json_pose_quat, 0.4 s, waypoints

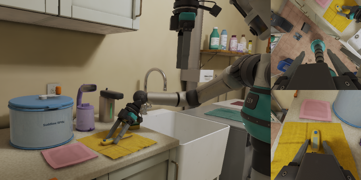R 535 -218 17, 48 46 -75, 68 -73 0, 49. L 301 26 349, 0 0 -100, 0 -100 0, 80. Camera 402 639 352, 5 -99 -13, -100 -5 4
{"right": {"position": [0.535, -0.218, 0.017], "rotation": [0.133, -0.869, -0.343, -0.330], "gripper": 0.049}, "left": {"position": [0.301, 0.026, 0.349], "rotation": [0.000, 1.000, 0.001, 0.000], "gripper": 0.080}}

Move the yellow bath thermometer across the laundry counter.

{"right": {"position": [0.535, -0.218, 0.019], "rotation": [0.132, -0.869, -0.344, -0.330], "gripper": 0.038}}
